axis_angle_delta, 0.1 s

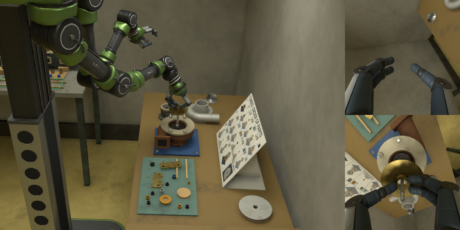R 490 274 203, 7 13 -99, -87 50 0, 19, tips 0 -18 129, 12 18 131, -12 18 131. L 341 602 428, 64 67 -38, -39 -15 -91, 35, tips 0 26 145, 12 -25 146, -12 -26 147. Base. Camera 423 -1363 1184, 2 85 -53, 100 0 4

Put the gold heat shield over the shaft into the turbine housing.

right position: -0.1 -0.2 -3.5; rotation: 0.87 -0.49 0.00 9.7; gripper: 0.5; thumb: 0.0 1.3 -0.7; index: 0.0 -1.0 -0.5; middle: 0.0 -1.0 -0.5
left position: 0.0 -0.1 0.1; gripper: 3.5; thumb: 0.0 0.0 0.0; index: 0.0 0.0 0.0; middle: 0.0 0.0 0.0
base: 0.0 0.0 0.0
